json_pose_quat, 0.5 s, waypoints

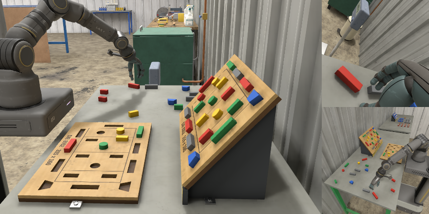R 383 490 67, 0 0 -100, 58 82 0, 36, tips 13 15 104, 18 63 105, 3 63 105. Base. Camera 564 -933 433, -4 94 -34, 100 4 -1
{"arm": {"position": [0.383, 0.490, 0.067], "rotation": [0.000, -0.303, -0.953, 0.002], "gripper": 0.036, "thumb": [0.013, 0.015, 0.104], "index": [0.018, 0.063, 0.105], "middle": [0.003, 0.063, 0.105]}, "base": [0.000, 0.000, 0.000]}

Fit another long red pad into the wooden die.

{"arm": {"position": [0.366, 0.531, 0.047], "rotation": [0.000, -0.296, -0.955, 0.000]}, "base": [0.001, 0.000, 0.000]}
